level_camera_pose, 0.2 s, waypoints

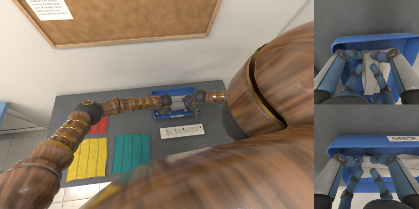R 252 992 470, -2 97 25, -77 -18 61, 35, tips 0 -27 179, 27 0 179, 0 27 179, -27 0 179. L 40 992 444, -3 97 26, -77 -18 61, 35, tips 0 27 179, 27 0 179, 0 -27 179, -27 0 179. Base. Head -28 64. Camera 1860, 0 90 43, 100 0 0
R563748368498597525423482561035t500500500i500500500m500500500r500500500 L510748361497597526423482561035t500500500i500500500m500500500r500500500 B500500500 E500500

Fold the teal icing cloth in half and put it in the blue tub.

R563743366498597524423483562035t500500499 L510743359497597524423483561035m500499500r499500499
